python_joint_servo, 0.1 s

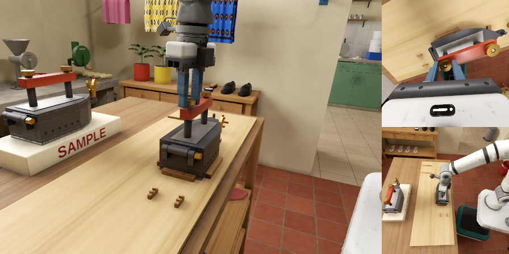R joints -12 16 111 0 53 -168, 513 99 1001, 1 0 -100, 1 -100 0, 33. Torso joints 472. Camera 175 529 1139, 57 -75 -34, -78 -62 5
arm.servo_j([-0.215, 0.272, 1.946, -0.001, 0.916, -2.933])
arm.gripper.move(0.033)
torso.move(0.472)

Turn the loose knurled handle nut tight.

arm.servo_j([-0.215, 0.273, 1.945, 0.000, 0.918, -2.931])
arm.gripper.move(0.022)
